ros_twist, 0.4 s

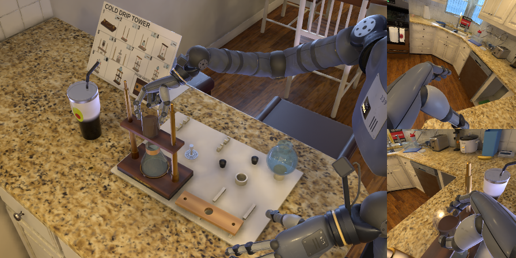R 690 -149 254, 18 66 -73, 96 -27 0, 49, tips 16 13 124, 24 77 125, 6 77 125, -10 43 56, -22 42 50. L 451 368 438, 63 -50 -59, -65 -76 -5, 96, tips 15 12 123, 21 -106 124, 4 -106 125, -13 -107 122, -28 -104 102. Base. Camera 552 806 1110, 1 -73 -69, -100 -1 0

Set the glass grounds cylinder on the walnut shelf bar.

right_twist: {linear: {x: 0.001, y: 0.000, z: 0.002}, angular: {x: 0.00, y: 0.00, z: 0.00}}
right_gripper: {position: 0.052}
right_thumb: {thumb_x: 0.000, thumb_y: -0.063, thumb_z: 0.010}
right_index: {index_x: 0.003, index_y: 0.033, index_z: 0.005}
right_middle: {middle_x: 0.000, middle_y: 0.035, middle_z: 0.008}
right_ring: {ring_x: 0.000, ring_y: 0.000, ring_z: 0.000}
right_little: {little_x: 0.000, little_y: 0.000, little_z: 0.000}
left_twist: {linear: {x: 0.000, y: 0.000, z: 0.000}, angular: {x: 0.00, y: 0.00, z: 0.00}}
left_gripper: {position: 0.096}
left_thumb: {thumb_x: 0.000, thumb_y: 0.000, thumb_z: 0.000}
left_index: {index_x: 0.000, index_y: 0.000, index_z: 0.000}
left_middle: {middle_x: 0.000, middle_y: 0.000, middle_z: 0.000}
left_ring: {ring_x: 0.000, ring_y: 0.000, ring_z: 0.000}
left_little: {little_x: 0.000, little_y: 0.000, little_z: 0.000}
cmd_vel: {linear: {x: 0.000, y: 0.000}, angular: {z: 0.000}}
